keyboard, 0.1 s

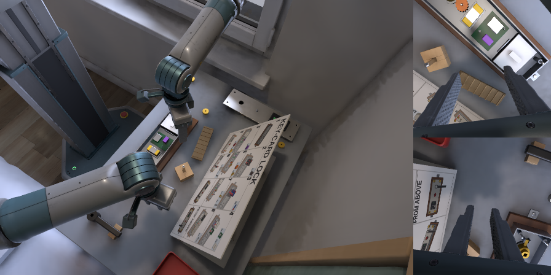R -110 737 162, 0 100 0, -92 0 38, 28. L -53 721 398, 0 100 0, -33 0 94, 71. Base. Camera 852, 5 89 45, 100 -5 0

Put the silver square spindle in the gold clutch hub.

R> d14 w24 q9 x4 L> d25 w10 e8 z8
